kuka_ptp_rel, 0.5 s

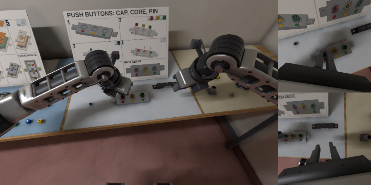R joints 51 46 -54 124 -127 92 44, 434 -150 99, 39 14 -91, 34 -94 0, 30. L joints 51 30 -63 111 -136 89 44, 455 69 45, 36 -15 -92, -38 -92 0, 10. Torso joints 379. Base. Head 0 50. Camera 117 0 445, 64 0 -77, 0 -100 0

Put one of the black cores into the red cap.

L: PTP_REL {A1 -0.44, A2 0.03, A3 -0.31, A4 -0.36, A5 -0.49, A6 -0.67, A7 -0.10}
L: GRIP(7.2)
